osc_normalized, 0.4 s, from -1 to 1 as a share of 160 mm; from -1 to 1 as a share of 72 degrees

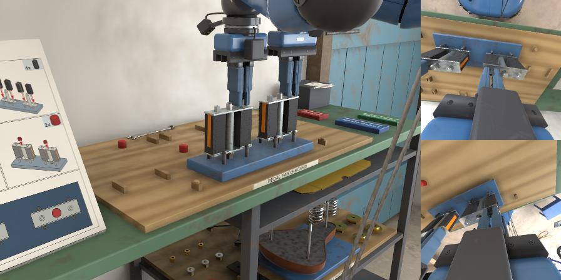R 415 -105 144, 0 0 -100, -22 -97 0, 9. L 419 44 144, 0 0 -100, 6 100 0, 9. Base. Camera -136 627 311, 70 -64 -30, -67 -74 1

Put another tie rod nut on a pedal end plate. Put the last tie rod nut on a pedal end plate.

[-0.001, -0.001, -0.002, 0.002, 0.000, 0.151, 0.48, -0.003, 0.003, 0.002, -0.001, 0.001, 0.144, 0.48, 0.000, 0.000, 0.000]
